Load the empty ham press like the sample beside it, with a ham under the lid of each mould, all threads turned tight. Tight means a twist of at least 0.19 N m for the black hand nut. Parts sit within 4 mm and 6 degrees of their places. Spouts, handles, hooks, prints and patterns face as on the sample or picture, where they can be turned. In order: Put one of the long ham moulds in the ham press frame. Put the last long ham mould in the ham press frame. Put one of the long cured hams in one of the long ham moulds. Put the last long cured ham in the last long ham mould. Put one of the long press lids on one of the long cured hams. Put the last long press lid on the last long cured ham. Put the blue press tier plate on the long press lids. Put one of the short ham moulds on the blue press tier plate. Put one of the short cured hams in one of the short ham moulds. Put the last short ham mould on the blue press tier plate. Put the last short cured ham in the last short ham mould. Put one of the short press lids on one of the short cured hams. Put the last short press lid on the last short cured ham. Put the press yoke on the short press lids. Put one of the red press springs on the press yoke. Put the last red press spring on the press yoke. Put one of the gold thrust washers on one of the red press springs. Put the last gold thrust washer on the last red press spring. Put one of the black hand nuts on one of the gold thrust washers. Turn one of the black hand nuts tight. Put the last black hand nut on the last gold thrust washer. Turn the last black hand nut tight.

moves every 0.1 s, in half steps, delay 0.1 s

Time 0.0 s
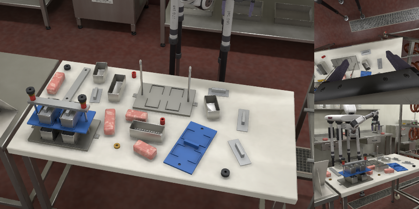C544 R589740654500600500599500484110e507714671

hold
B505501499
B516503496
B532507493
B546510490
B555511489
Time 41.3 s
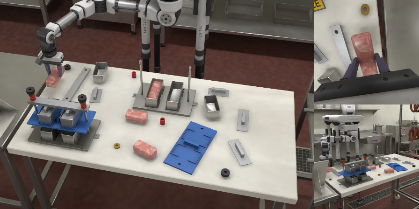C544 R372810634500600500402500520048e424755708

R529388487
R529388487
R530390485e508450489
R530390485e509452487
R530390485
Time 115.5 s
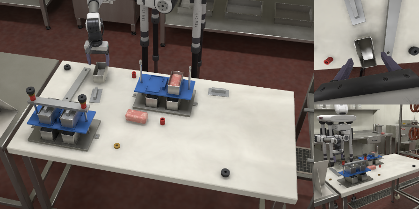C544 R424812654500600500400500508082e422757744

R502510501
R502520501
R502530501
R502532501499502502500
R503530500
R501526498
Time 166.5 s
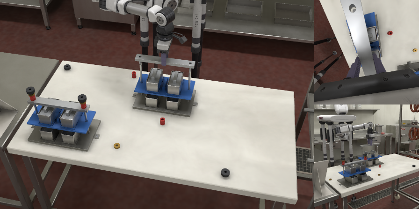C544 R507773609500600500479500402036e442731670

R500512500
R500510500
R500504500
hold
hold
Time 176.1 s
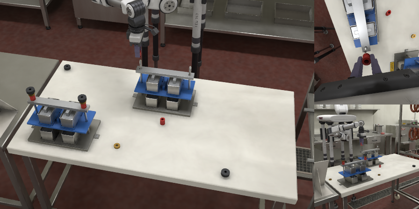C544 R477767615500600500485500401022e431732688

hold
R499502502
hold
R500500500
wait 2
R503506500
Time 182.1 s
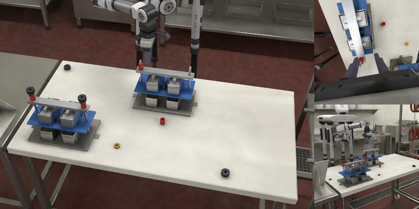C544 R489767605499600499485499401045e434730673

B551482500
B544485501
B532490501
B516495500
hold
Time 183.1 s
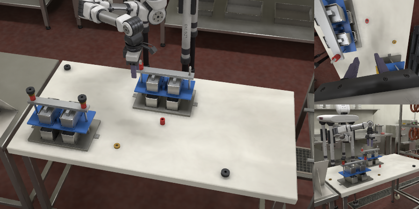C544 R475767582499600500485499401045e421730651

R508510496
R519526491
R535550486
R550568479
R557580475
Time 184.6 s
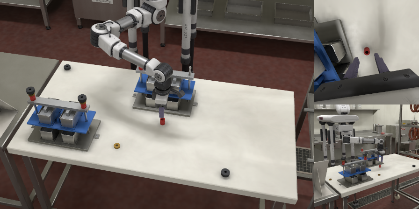C544 R504815569499600500484500401045e435750627

R500514500
hold
R500502500
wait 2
R498500499
hold
R500502500
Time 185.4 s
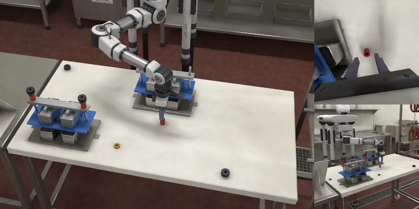C544 R504818569500600500484499401045e435752627

R500510500501500498500
R500522500
R497530500
R497532500
R500530500
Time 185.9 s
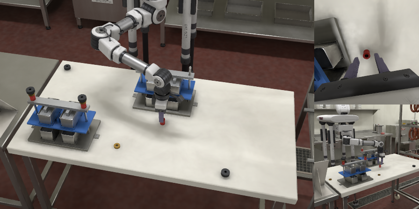C544 R504823569500600500484500401045e435754626

R500526500
R500524500
R500522500
R502516501
R500508500
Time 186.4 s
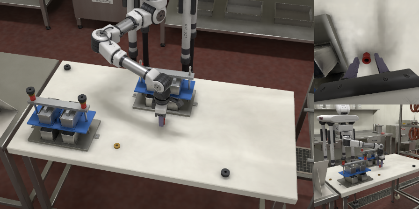C544 R504829569500600500484500401045e435757626

R500504500
hold
R500500500
R500498500500500500460
R500498500500500500460
R500500500500500500460
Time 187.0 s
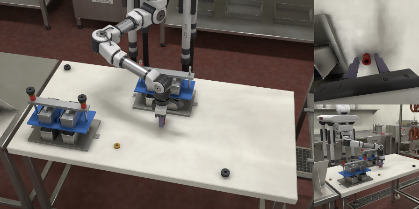C544 R504830569500600500484500401045e435758626

hold
hold
R500500500500500500467
hold
hold
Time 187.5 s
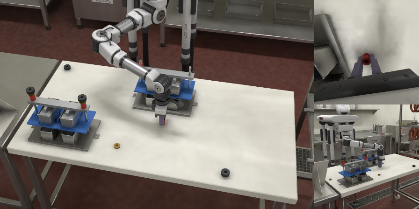C544 R504830569500600500484500401021e435758626

hold
hold
R500486500
R502470501
R507442507
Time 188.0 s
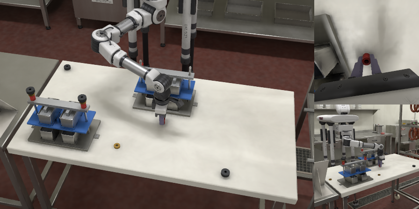C544 R504828569500600500484500401021e435757626

R516422516
R523408526
R530406534
R535408537503502500500
R538410540
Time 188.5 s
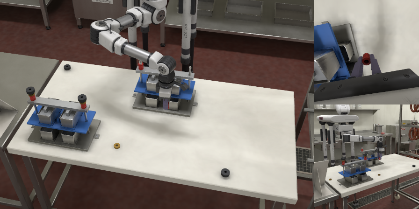C544 R509807575500600500484500401021e435747627

R540412544
R541412546
R542414548
R543414546500500500500
R543416546
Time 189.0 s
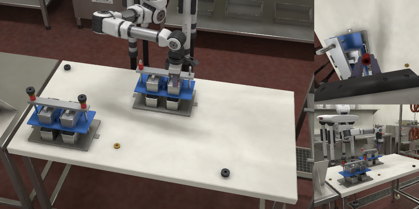C544 R520784587500600500484501401021e439734628

R544416549
R544422549
R542432548
R536456538
R529482531
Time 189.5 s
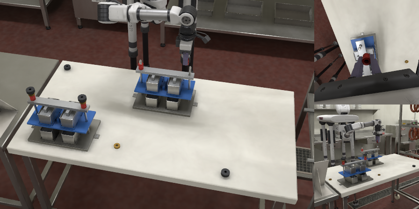C544 R531764600500600500484500401021e446722629

R514506518
R505520506
R500520500
R500514500
R500508500
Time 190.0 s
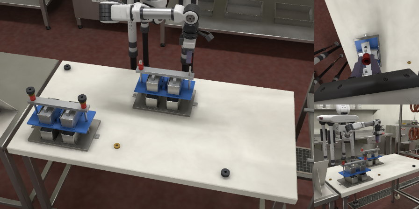C544 R533766603500600501484501401021e448721628

R500506500
hold
hold
R500500500
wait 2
R503506500
R506514499499500502500
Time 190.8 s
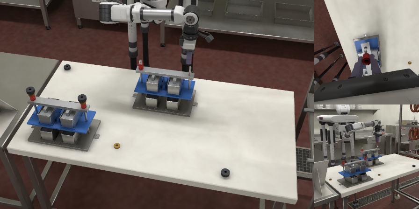C544 R534768603500600500484500401021e448722628

R507520500
R507518500
R504514501
R503510500
R500510500
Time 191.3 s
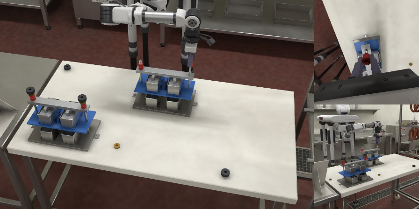C544 R535772603499600500484500401021e449723626

R500512500
R500512500
hold
R500502500
hold
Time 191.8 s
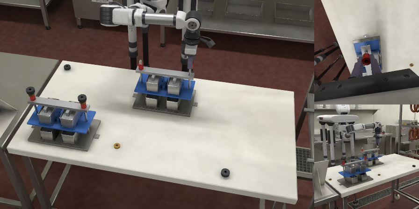C544 R535774603499600500484500401021e449724626

hold
R500502500
R500506500
R500514500
R500522500
R500532500
R500538500e496522492
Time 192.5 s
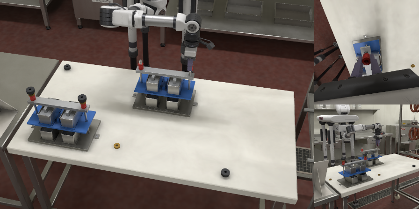C544 R535778603500600500484500401021e448725626

R500536500
R500528500
R499516502
R499508502
R500504500
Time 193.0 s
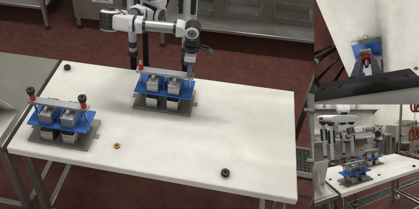C544 R535785603500600500484500401021e448729624

hold
hold
R500500500500500500513
hold
hold
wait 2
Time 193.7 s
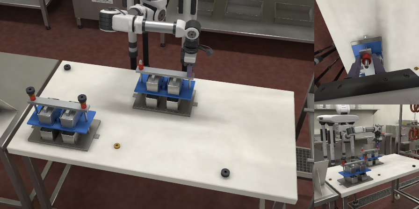C544 R535785603500600500484500401034e448729624

hold
R500486500
R501468498
R500444497
R495430497
R478438482
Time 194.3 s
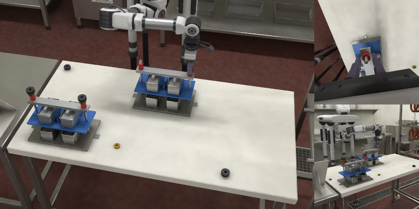C544 R535779603500600500484500401034e448726625

R458462465
R437494447
R424516438500500500514
R420530433
R420534433
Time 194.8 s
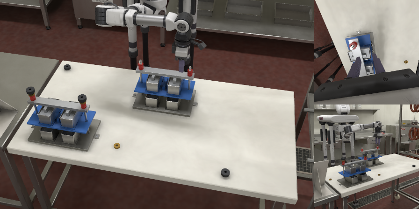C544 R523772593500600500484500401034e442727629

R420538433
R420542433
R422544434
R422544437
R422544437
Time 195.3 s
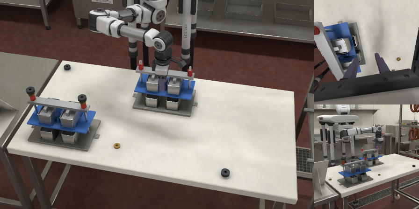C544 R503782575500600500484500401048e434735632

R422546437
R423546435
R425548436
R425548436
R425550436
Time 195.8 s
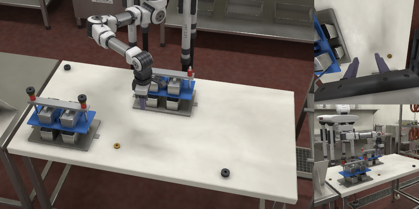C544 R485792560500600500484500401048e431743632

R425552436
R428552439
R430554440
R432558444499500502500
R443562452
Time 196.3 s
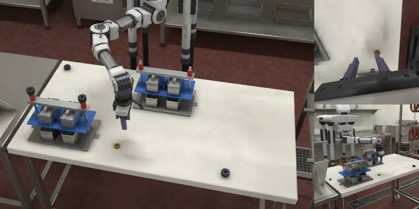C544 R464807542501600500483501401048e434752627

R458562462
R478550479
R493534493
R500520500
R500512500
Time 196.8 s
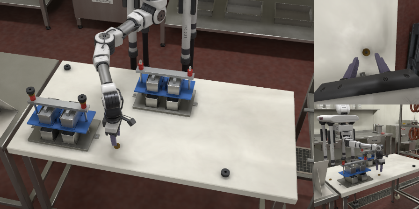C544 R454821534500600500484500401048e439759623

R501508498
hold
hold
hold
hold
R500510500
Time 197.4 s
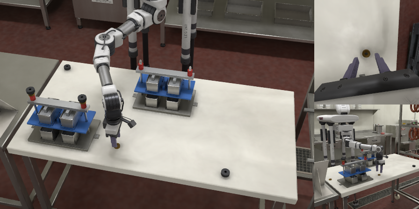C544 R455823534500600500483500401048e439760623

R500522503
R500532503
R499532502
R500528500
R500520500
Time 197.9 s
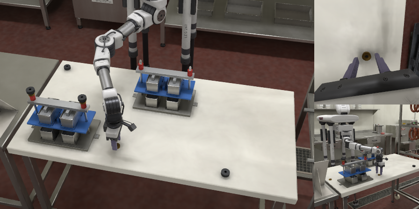C544 R454829534500600500483500401048e439763623

R500512500
R500506500
hold
R500502500500498500468
hold
